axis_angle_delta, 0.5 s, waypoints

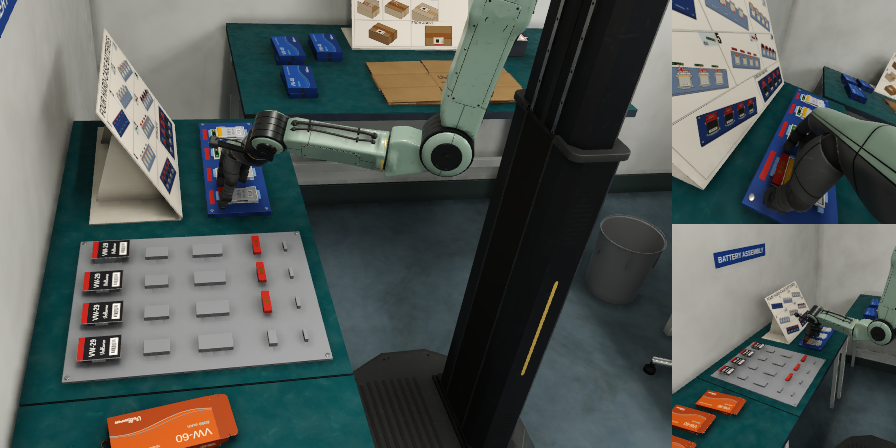R 515 -260 25, 30 0 -96, -2 -100 0, 45, tips 20 11 149, 19 99 150, 8 52 89, -13 48 79. Base. Camera 628 1054 911, -23 -77 -59, -97 21 9

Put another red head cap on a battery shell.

position: -0.1 0.9 2.3; rotation: -1.00 0.06 0.06 0.1; gripper: 4.1; thumb: 0.0 0.3 0.0; index: 0.0 -0.1 0.0; middle: 0.0 0.0 0.0; ring: 0.0 0.0 0.0
base: 0.0 0.0 0.0
